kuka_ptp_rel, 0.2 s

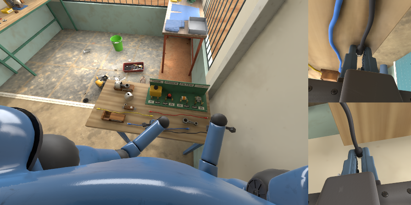R joints 14 -7 111 -14 -99 -108, 384 -346 100, 1 -24 -97, 100 2 1, 12. L joints -37 3 81 -24 -103 -52, 369 104 17, -2 50 -86, -100 -3 0, 14. Torso joints 777. Base. Camera 97 10 888, 51 7 -85, 14 -99 0

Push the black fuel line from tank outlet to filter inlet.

R: GRIP(0.2)
L: GRIP(0.0)
